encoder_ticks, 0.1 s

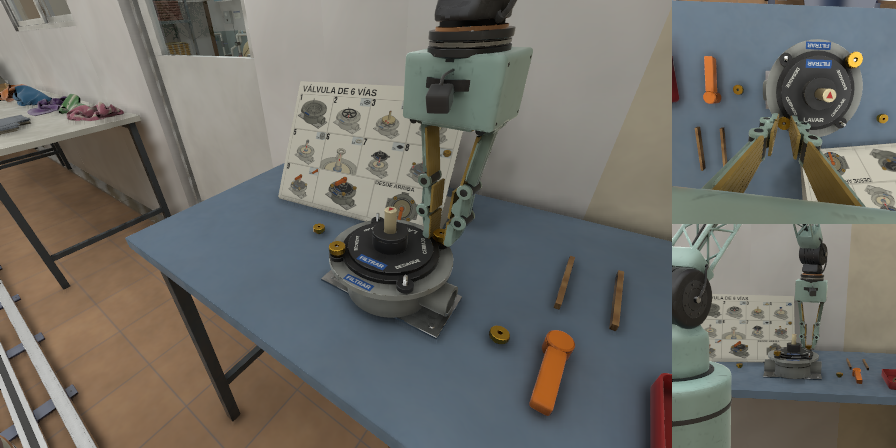R joints 27 41 106 0 33 159, 699 -344 121, 0 0 -100, 10 99 0, 22. Torso joints 157. Base. Camera 276 -490 406, 64 55 -54, 62 -78 -6
2358,2510,3256,2047,2426,3855,22,157,0,0,2048

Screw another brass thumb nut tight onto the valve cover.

2358,2510,3256,2047,2426,3947,12,157,0,0,2048
